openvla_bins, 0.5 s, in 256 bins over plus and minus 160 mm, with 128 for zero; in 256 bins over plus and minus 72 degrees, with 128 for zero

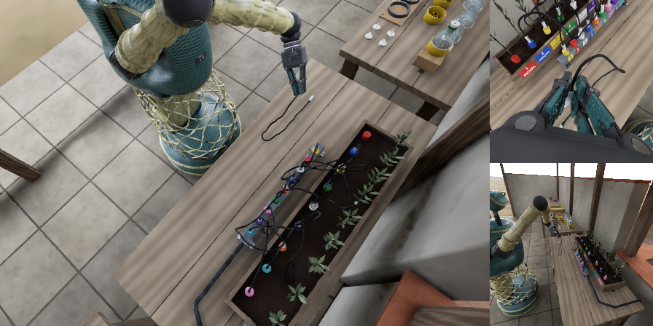R 208 -281 1134, 22 92 32, -87 4 50, 11. Camera 1100, -5 -41 -91

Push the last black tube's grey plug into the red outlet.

113 182 102 76 112 104 0
